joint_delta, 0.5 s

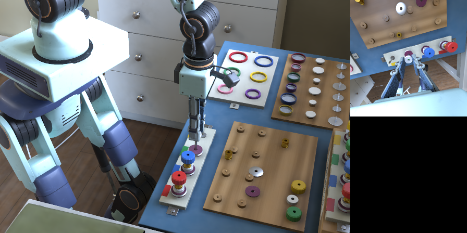R joints -6 24 5 128 -4 28 -7, 399 68 92, 1 0 -100, 36 -93 0, 24. Torso joints 373. Base. Camera 949 -699 873, -49 61 -62, 78 63 0

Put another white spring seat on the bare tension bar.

R497519497501497480503488 B500500500
